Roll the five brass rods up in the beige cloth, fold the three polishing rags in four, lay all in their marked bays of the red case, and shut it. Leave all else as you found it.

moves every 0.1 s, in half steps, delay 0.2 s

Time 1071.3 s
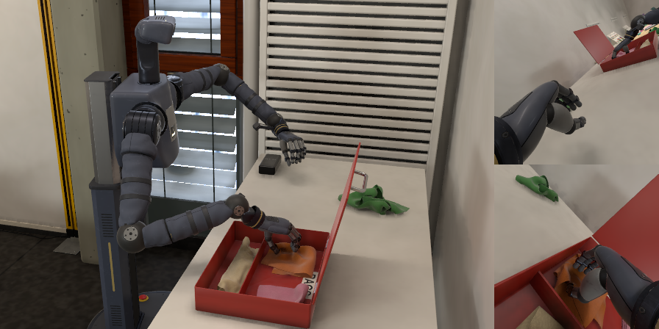C522 R528728641526597504595474515035t515521624i521572625m504572626r488572622l473574609e417705617 L543709774513583445458555572021t515472625i521436626m504435626r487436621l472433610e471641850

Rt500503500i500494500m500494500r500495499l500495500
Rt500503500r500497500l500496500
Rt501506498i500495499m500497499r500493500l500494500
Rt503522492i500488496m500494497r500494500l500494500
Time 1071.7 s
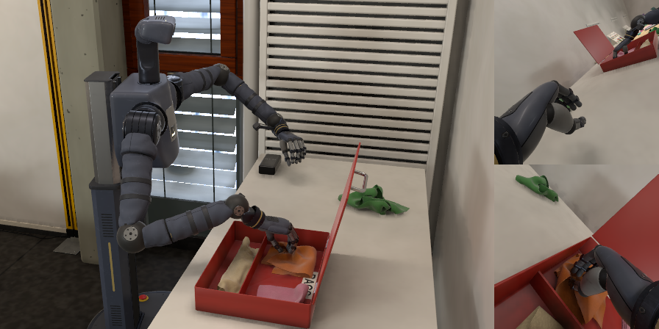C522 R528728641526597504595474515010t515535624i521559626m504560626r488560621l472562609e417705617 L543709774513583445458555572021t515472625i521436626m504435626r487436621l472433610e471641850

Rt500503499i500497499m500498499r500497500l500497500
Rt501510497i500494498m500496499r500497500l500496500
Rt502518492i499488495m500494498r500497500
Rt501514494i499491496m500496498
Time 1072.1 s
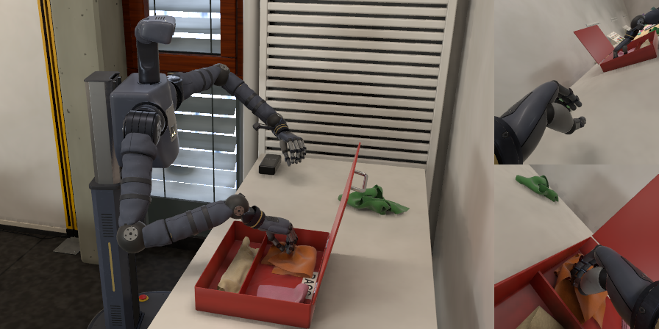C522 R528728641526597504595474515000t516541623i521555625m504555624r488553622l472555609e416705617 L543709774513583445458555572021t515472625i521436626m504435626r487436621l472433610e471641850

Rt500509496i499492497m500497499r500498500l501498500
Rt501511496i499491497
Rt501513495m501497499r500499500
Ri499490496
Rt501514494i499489496m501496499r500499500l500499500
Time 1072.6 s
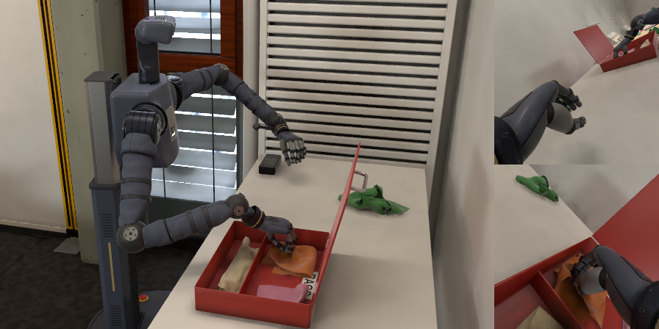C522 R528728641526597504595474515000t516542622i521554625m504552624r488550622l473552609e417705617 L543709774513583445458555572021t515472625i521436626m504435626r487436621l472433610e471641850

hold
hold
Rr500499500
Rm500496498
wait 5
R500502500
hold
hold
hold
R500494500
R500484500500502500500
R502474499499504498500
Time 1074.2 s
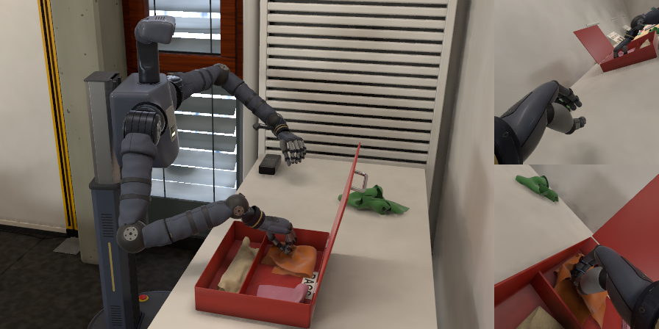C522 R528728641526597504595474515000t516542623i521554625m504552624r488548622l473551609e416705617 L543709774513583445458555572021t515472625i521436626m504435626r487436621l472433610e471641850

R502468499501504497500
R502466499501504497500
R502464499501506497500
R501464497499508498500
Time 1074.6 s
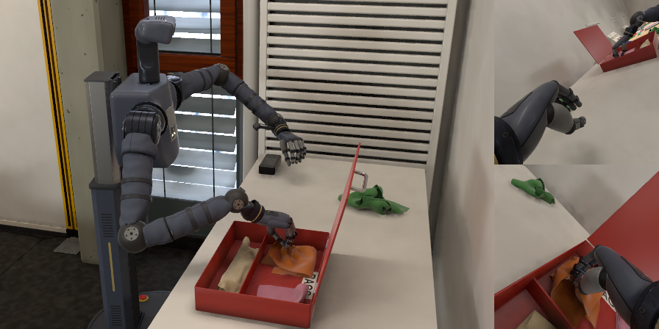C522 R528722641527596504595473513000t516542622i521554625m504552624r488548622l473551609e417704617 L543709774513583445458555572021t515472625i521436626m504435626r487436621l472433610e471641850

R502464499499508498500
R503466498501508497500
R502466496501508497500
R502466496499508498500
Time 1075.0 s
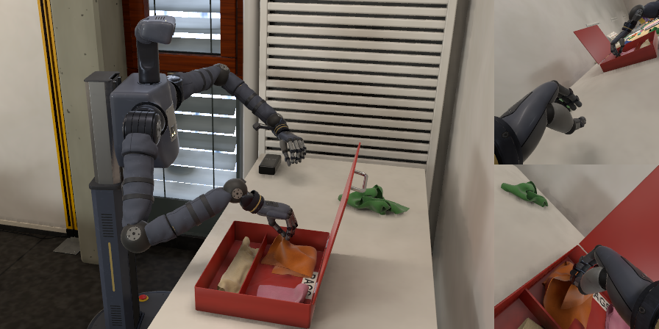C522 R528714640529596502595471507000t516542623i521554625m504552624r488548622l473551609e420704617 L543709774513583445458555572021t515472625i521436626m504435626r487436621l472433610e471641850

R504466495499508498500
R502472496502506499500
R501480497502504499500
hold
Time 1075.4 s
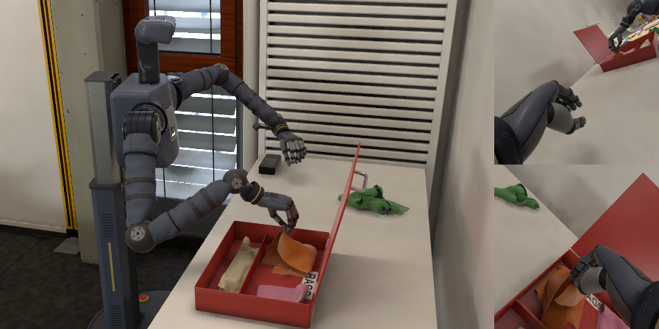C522 R529707639530595500595470501000t516542623i521554625m504552624r488548622l473551609e423704617 L543709774513583445458555572021t515472625i521436626m504435626r487436621l472433610e471641850

hold
R500500500
hold
hold
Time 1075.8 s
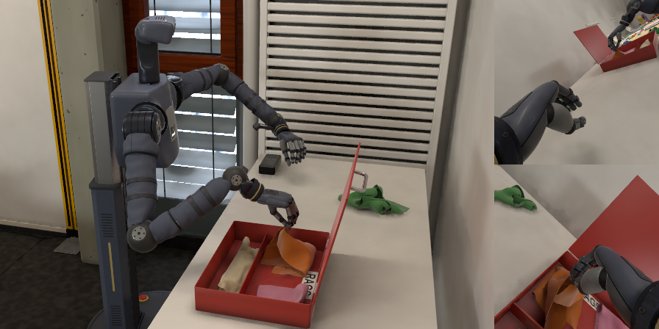C522 R529705639531595500595469500000t516542623i521554625m504552624r488548622l473551609e424704616 L543709774513583445458555572021t515472625i521436626m504435626r487436621l472433610e471641850

hold
hold
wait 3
R500484500500502500500e509502504 L497494499497494502500t500505500i500494500m500495500r500494500l500495500
R502468499499502498500 L496486498494488506500t500513500i500486500m500486500r500485500l500487500
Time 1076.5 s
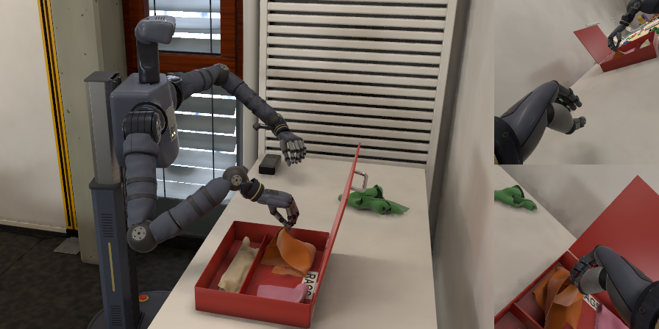C522 R529705639531595500595469500000t516542623i521554625m504552624r488548622l473551609e424704616 L543709774513583445458555572021t515472625i521436626m504435626r487436621l472433610e471641850

R502450499499504498500 L494480497493482511500t500516500i500483500m500484500r500484500l501487500
R502436499499504498500 L493474495491476512500r500488500l500489499
R501432502499504498500 L492472491489474513500t500506499l500494499
R501434502502506499500 L490472487489474513500
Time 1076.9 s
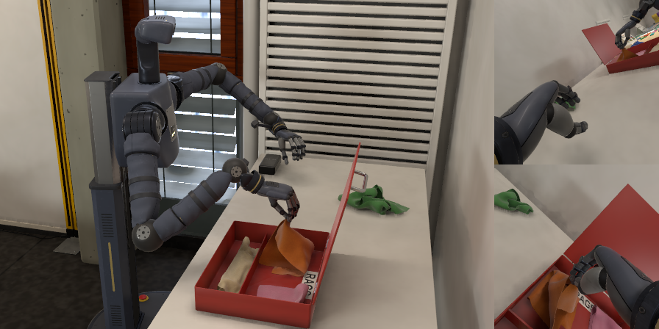C522 R530697639532595499595468498000t516542623i521554625m504552624r488548622l473551609e428703616 L542706773514581443447555565048t515484625i521421626m504422626r487421621l473420610e468641852

R502434499501506497500 L492474486489474513500
R502434499499506498500 L492476486489476513500
R503434501499506498500 L493476483489476513500
R503436501499506498500 L493478483489476513500
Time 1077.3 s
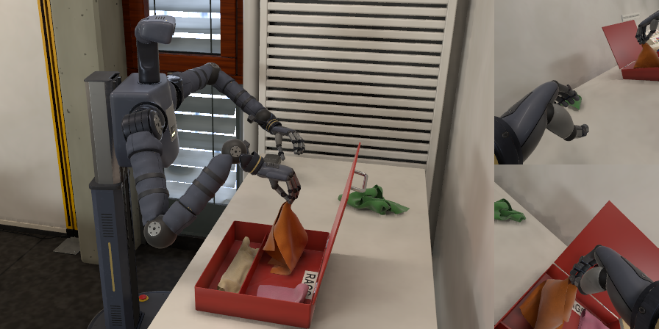C522 R530682639533594498594466494000t516542623i521554625m504552624r488548622l473551609e437699613 L540699770518577439430553548054t515488624i521418626m504419626r487418621l472416609e461641856

R501446502501506497500 L493484483488480511500
R502456503501506497500 L494488485490486506500
R504460507498508497500 L495488487491488505500
R504454511498510497500 L497486486490486506500
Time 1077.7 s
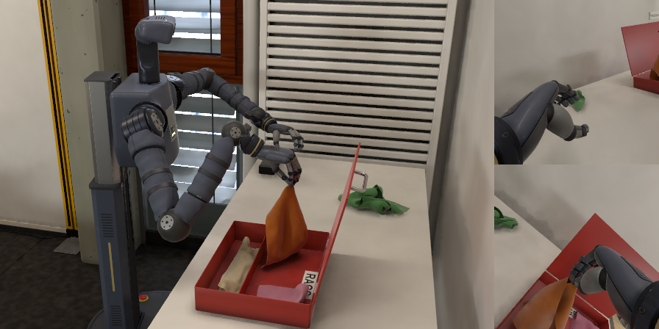C522 R531669639535594496593465490000t516542623i521554625m504552624r488548622l473551609e447693612 L539695766520574436419549531054t515488624i521418626m504419626r487418621l472416609e456647858

R504446516500510496500 L495484480488484507500
R507438521500510496500 L494484478486482508500
R510434529500512496500 L491482473484480509500
R510434533499514494500 L491482468484478509500
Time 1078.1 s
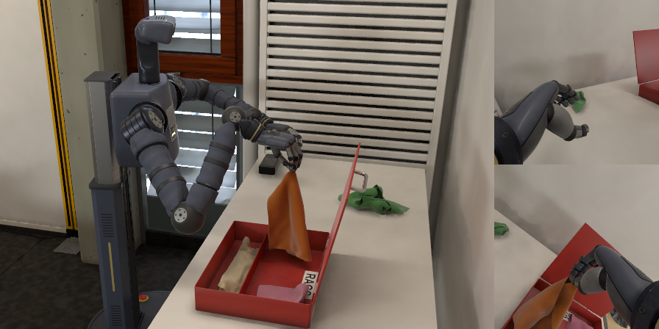C522 R532658642537593493591462483000t516542623i521554625m504552624r488548622l473551609e457687612 L538692762524570433414547518054t515488624i521418626m504419626r487418621l472416609e452659857

R510440538499514494500 L490482467484476509500
R512448541499514494500e560450528 L489484465484478509500e496576465
R512462541500514496500e539432500 L489486465483478507500e499576459
R513472543500514496500e518406471 L489488465485478506500e504570454
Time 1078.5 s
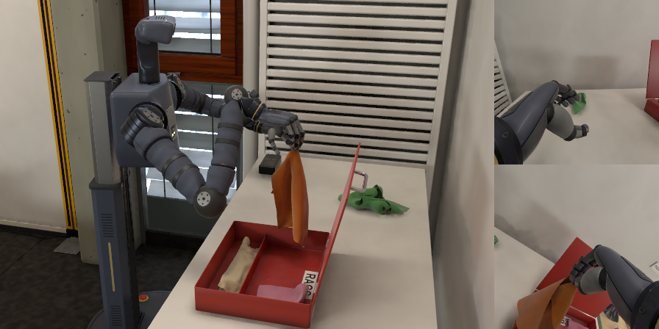C522 R534644649540591488587458474000t516542623i521554625m504552624r488548622l473551609e472677618 L536688755531564430409541497054t515488624i521418626m504419626r487418621l472416609e450673853

R515480542502516496500e511386466 L489488460486480503500
R516486544508518498500e509378476 L491488459489482501500
R517490550509520500500e515378494 L492490461489480501500
R519490554508520498500e518382515 L491490459488480500500
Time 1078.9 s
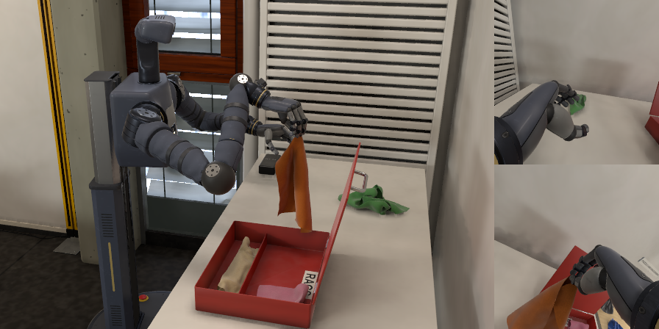C522 R538638659541590483582456463000t516542623i521554625m504552624r488548622l473551609e479657615 L534685747540557428409536478054t515488624i521418626m504419626r487418621l472416609e450689843

R520490560508518498500e522390534 L491492457488480500500
R522492563506518499500e523398549 L493490456488482500500
R524492567506518499500e525406564 L494492453488482500500
R525492571508520498500e526420573 L494494453488480500500
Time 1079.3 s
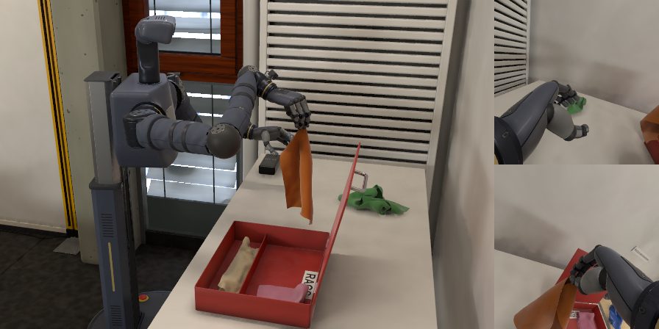C522 R542636671540590482575457449000t516542623i521554625m504552624r488548622l473551609e483632617 L532683738550551430414533462054t515488624i521418626m504419626r487418621l472416609e451704827

R524494574508520498500e527436584 L494494453488480500500
R526496573505518497500e524448586 L495494455489482501500
R520498560503514498500e517464573 L494494462491486500500
R515498542503510498500e511480551 L496496472493490500500
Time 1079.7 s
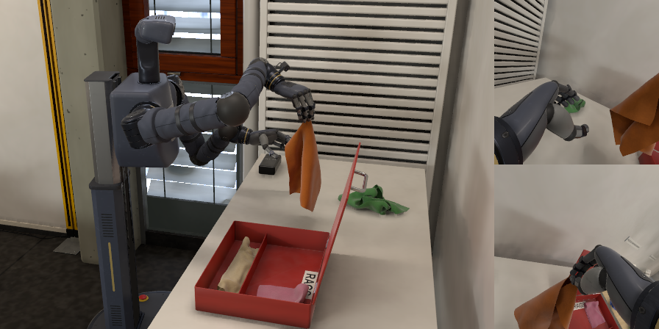C522 R548635687538590481565459436000t516542623i521554625m504552624r488548622l473551609e488614633 L531681728560545434420529447054t515488624i521418626m504419626r487418621l472416609e452714806

R507498521e505492525 L498498485
R501500506e501498506
hold
L500500500
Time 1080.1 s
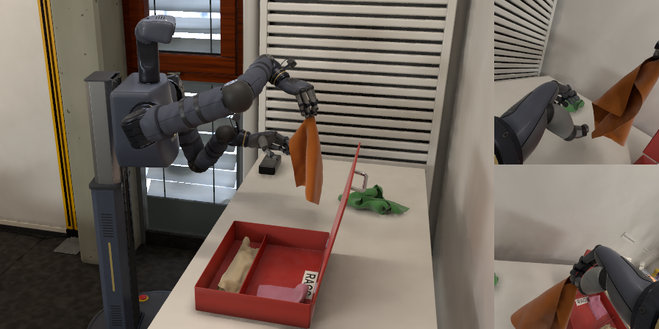C522 R551635694538590480560459431000t516542623i521554625m504552624r488548622l473551609e491608645 L531680723564542436424526441054t515488624i521418626m504419626r487418621l472416609e451717795

L500500500500498500500
hold
hold
hold
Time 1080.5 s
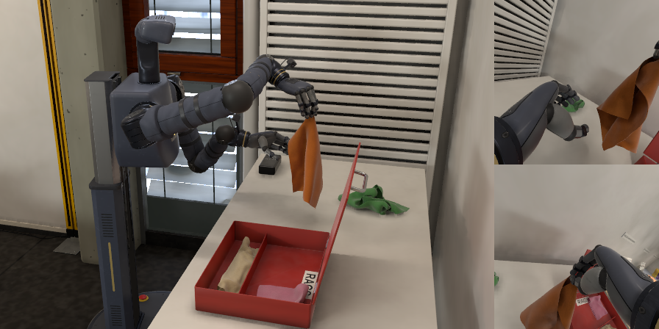C522 R551635694538590480560459432000t516542623i521554625m504552624r488548622l473551609e491608645 L531680723565542437424526440054t515488624i521418626m504419626r487418621l472416609e451718795

hold
hold
hold
hold
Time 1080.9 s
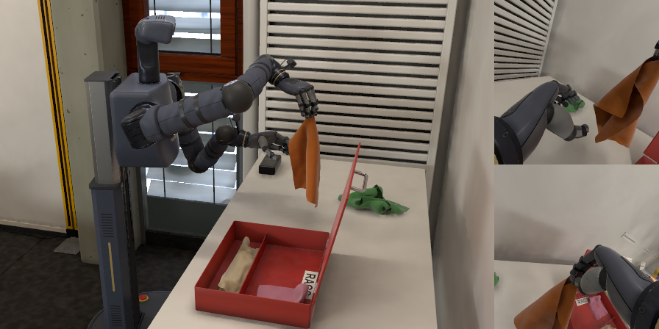C522 R551635694538590480561459432000t516542623i521554625m504552624r488548622l473551609e491608645 L531680723565542437424526440054t515488624i521418626m504419626r487418621l472416609e451718794

hold
hold
hold
hold
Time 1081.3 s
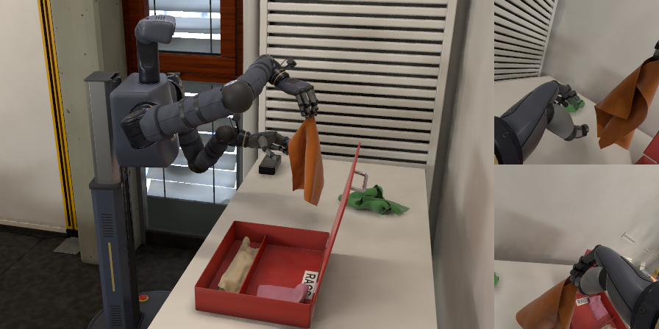C522 R551635694538590480561459432000t516542623i521554625m504552624r488548622l473551609e491608645 L531680723565542437424526440054t515488624i521418626m504419626r487418621l472416609e451718794

hold
hold
hold
hold
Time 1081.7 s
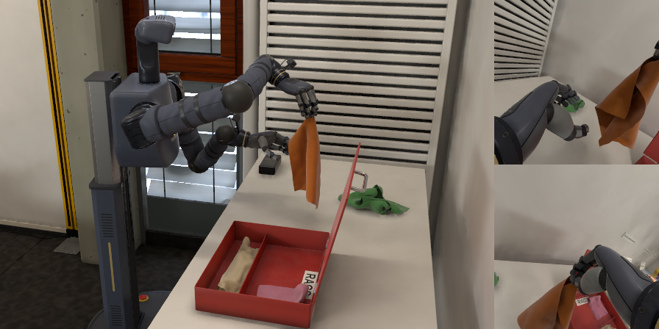C522 R551635694538590480561459432000t516542623i521554625m504552624r488548622l473551609e491608645 L531680723565542437424526440054t515488624i521418626m504419626r487418621l472416609e451718794

hold
hold
hold
hold
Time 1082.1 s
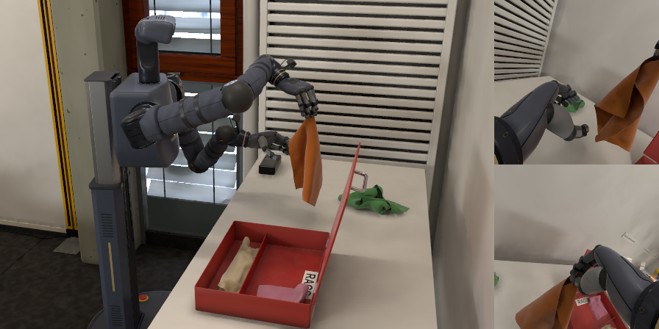C522 R551635694538590480560459432000t516542623i521554625m504552624r488548622l473551609e491608645 L531680723565542437424526440054t515488624i521418626m504419626r487418621l472416609e451718794

hold
hold
hold
hold
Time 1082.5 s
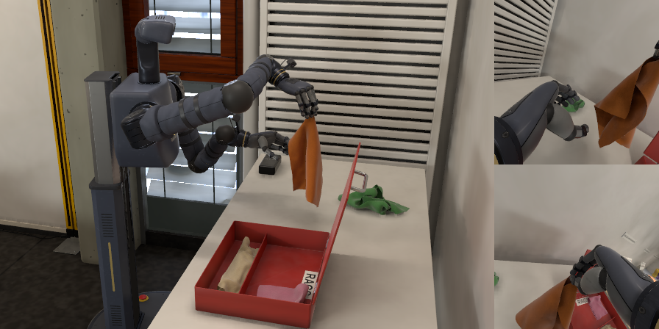C522 R551635694538590480561459432000t516542623i521554625m504552624r488548622l473551609e491608645 L531680723565542437424526440054t515488624i521418626m504419626r487418621l472416609e451718794

hold
hold
hold
hold
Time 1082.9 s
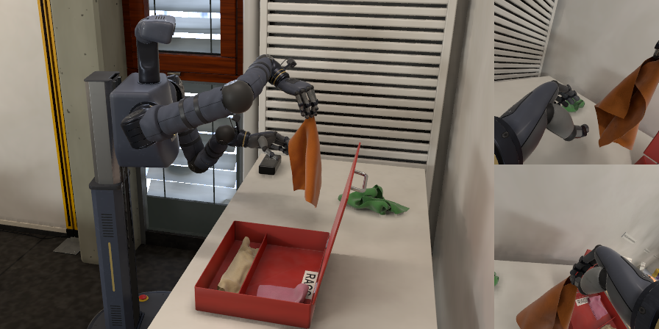C522 R551635694538590480561459432000t516542623i521554625m504552624r488548622l473551609e491608645 L531680723565542437424526440054t515488624i521418626m504419626r487418621l472416609e451718794

hold
hold
hold
hold
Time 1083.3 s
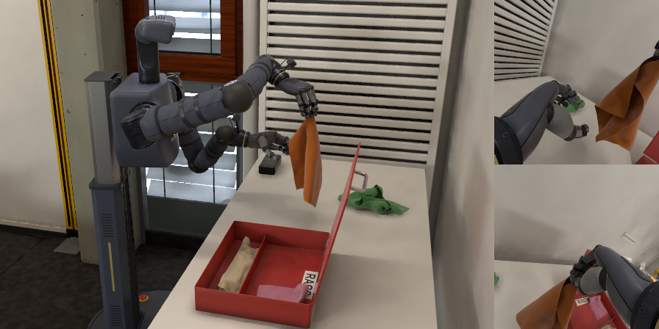C522 R551635694538590480561459432000t516542623i521554625m504552624r488548622l473551609e491608645 L531680723565542437424526440054t515488624i521418626m504419626r487418621l472416609e451718794

hold
hold
hold
hold
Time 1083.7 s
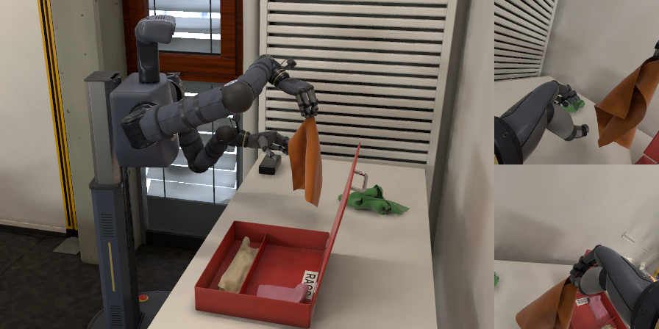C522 R551635694538590480561459432000t516542623i521554625m504552624r488548622l473551609e491608645 L531680723565542437424526440054t515488624i521418626m504419626r487418621l472416609e451718794

hold
hold
hold
hold
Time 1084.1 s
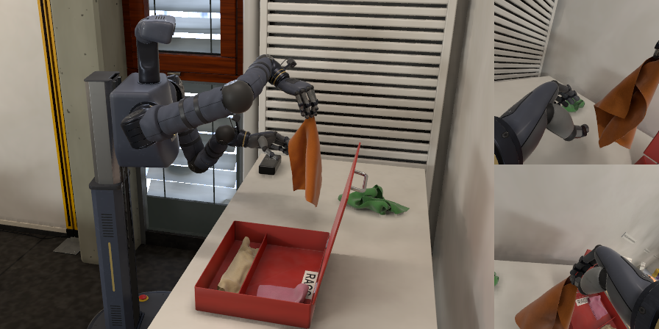C522 R551635694538590480561459432000t516542623i521554625m504552624r488548622l473551609e491608645 L531680723565542437424526440054t515488624i521418626m504419626r487418621l472416609e451718794

hold
hold
hold
hold
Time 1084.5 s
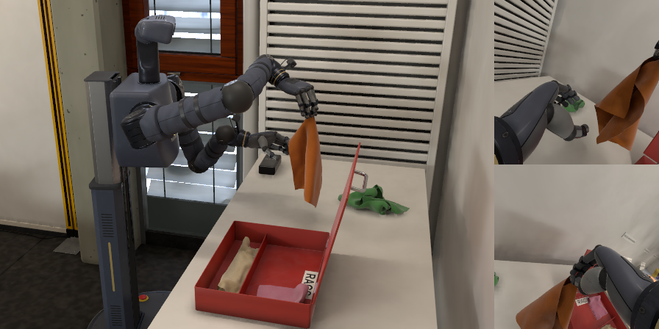C522 R551635694538590480561459432000t516542623i521554625m504552624r488548622l473551609e491608645 L531680723565542437424526440054t515488624i521418626m504419626r487418621l472416609e451718794

hold
hold
hold
hold
